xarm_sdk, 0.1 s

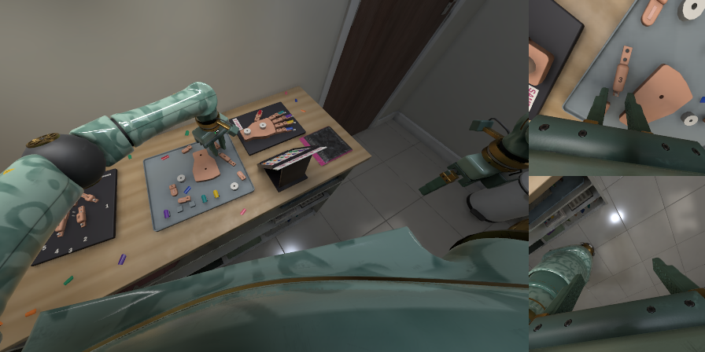R 236 -523 132, 0 0 -100, 0 -100 0, 110. L 556 64 41, 0 0 -100, -63 78 0, 28. Base. Camera 134 -14 548, 48 -10 -87, -21 -98 0
right.set_servo_cartesian([236.3, -522.8, 132.1, -179.9, 0.1, 0.0])
right.set_gripper_position(850)
left.set_servo_cartesian([556.2, 64.0, 41.3, 179.8, 0.1, -141.1])
left.set_gripper_position(219)
base.move(0.0, 0.0, 0.0)

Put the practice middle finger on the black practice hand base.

right.set_servo_cartesian([236.3, -522.7, 132.2, -179.9, 0.0, 0.0])
left.set_servo_cartesian([555.6, 64.0, 38.8, 179.8, 0.1, -141.1])
base.move(-0.1, 0.1, 0.0)
